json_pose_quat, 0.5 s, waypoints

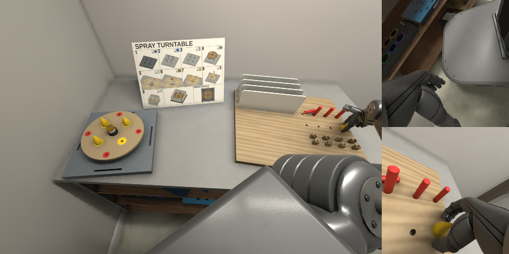R 98 -830 858, -1 0 -100, 19 -98 0, 40, tips 12 13 105, 20 66 105, 5 66 105, -9 34 56, -18 33 50. L 110 257 432, -30 35 -89, -57 68 46, 81, tips 13 10 103, 18 -89 104, 3 -90 105, -11 -90 102, -24 -88 86. Base. Head -32 52. Camera 114 -42 1376, 52 -33 -79, -53 -85 0
{"right": {"position": [0.098, -0.830, 0.858], "rotation": [0.001, -0.996, -0.095, 0.002], "gripper": 0.040, "thumb": [0.012, 0.013, 0.105], "index": [0.020, 0.066, 0.105], "middle": [0.005, 0.066, 0.105], "ring": [-0.009, 0.034, 0.056], "little": [-0.018, 0.033, 0.050]}, "left": {"position": [0.110, 0.257, 0.432], "rotation": [0.083, 0.334, -0.912, -0.224], "gripper": 0.081, "thumb": [0.013, 0.010, 0.103], "index": [0.018, -0.089, 0.104], "middle": [0.003, -0.090, 0.105], "ring": [-0.011, -0.090, 0.102], "little": [-0.024, -0.088, 0.086]}, "base": [0.000, 0.000, 0.000], "head": [-0.562, 0.903]}

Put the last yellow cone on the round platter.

{"right": {"position": [0.099, -0.830, 0.858], "gripper": 0.028, "thumb": [0.012, 0.020, 0.105], "index": [0.020, 0.059, 0.105], "middle": [0.005, 0.059, 0.105], "ring": [-0.009, 0.034, 0.055], "little": [-0.018, 0.032, 0.050]}}
